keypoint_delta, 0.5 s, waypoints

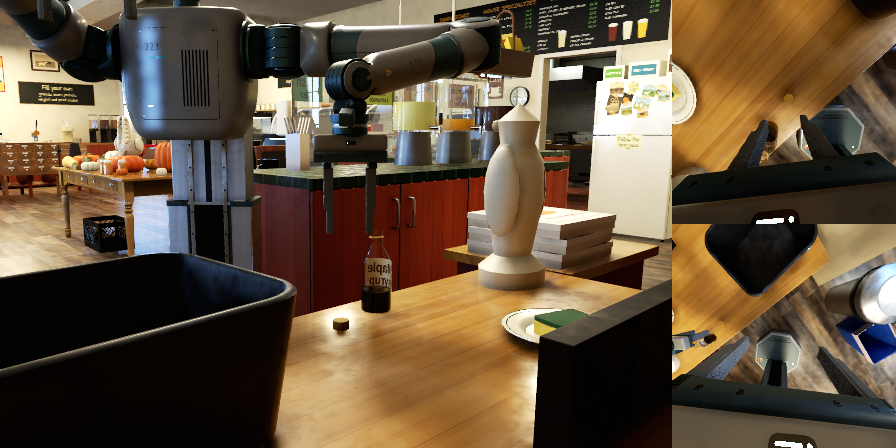R -389 -188 920, 0 100 0, -100 0 8, 128. L 24 169 1006, 0 100 0, -100 0 -7, 60. Camera 1115, 0 16 99, 100 0 0

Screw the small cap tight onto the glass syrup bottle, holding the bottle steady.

R500500500500499500500500500 L485575479507499486493500514
